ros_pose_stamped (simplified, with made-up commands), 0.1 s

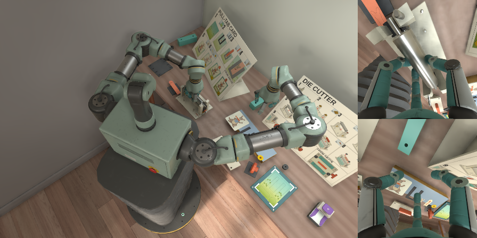R 497 -367 130, 0 0 -100, -51 -86 0, 66, tips 0 -41 146, 36 21 147, -35 20 147. L 430 -13 74, 0 0 -100, 90 -43 0, 26, tips 0 25 147, 14 -13 144, -13 -13 144. Base. Camera -246 -273 1110, 43 23 -87, 45 -89 -1
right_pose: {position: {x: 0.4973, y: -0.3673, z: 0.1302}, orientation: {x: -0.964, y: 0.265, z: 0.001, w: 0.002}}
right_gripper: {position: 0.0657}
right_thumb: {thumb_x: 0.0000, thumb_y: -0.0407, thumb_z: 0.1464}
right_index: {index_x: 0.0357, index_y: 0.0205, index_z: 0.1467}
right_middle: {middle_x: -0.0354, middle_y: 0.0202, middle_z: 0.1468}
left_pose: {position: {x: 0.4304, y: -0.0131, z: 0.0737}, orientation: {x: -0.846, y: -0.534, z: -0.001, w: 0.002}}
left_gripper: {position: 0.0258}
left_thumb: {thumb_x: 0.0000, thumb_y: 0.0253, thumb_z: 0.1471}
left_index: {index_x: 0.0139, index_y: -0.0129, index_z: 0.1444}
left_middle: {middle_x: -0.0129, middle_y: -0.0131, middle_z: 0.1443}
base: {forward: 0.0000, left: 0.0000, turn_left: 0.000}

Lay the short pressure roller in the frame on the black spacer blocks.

right_pose: {position: {x: 0.4919, y: -0.3610, z: 0.1295}, orientation: {x: -0.964, y: 0.265, z: 0.001, w: 0.001}}
right_gripper: {position: 0.0839}
right_thumb: {thumb_x: 0.0000, thumb_y: -0.0537, thumb_z: 0.1464}
right_index: {index_x: 0.0467, index_y: 0.0265, index_z: 0.1468}
right_middle: {middle_x: -0.0464, middle_y: 0.0272, middle_z: 0.1468}
left_pose: {position: {x: 0.4302, y: -0.0134, z: 0.0735}, orientation: {x: -0.846, y: -0.534, z: -0.001, w: 0.001}}
left_gripper: {position: 0.0111}
left_thumb: {thumb_x: 0.0000, thumb_y: 0.0103, thumb_z: 0.1401}
left_index: {index_x: 0.0049, index_y: -0.0039, index_z: 0.1374}
left_middle: {middle_x: -0.0029, middle_y: -0.0041, middle_z: 0.1373}
base: {forward: 0.0002, left: 0.0002, turn_left: 0.000}
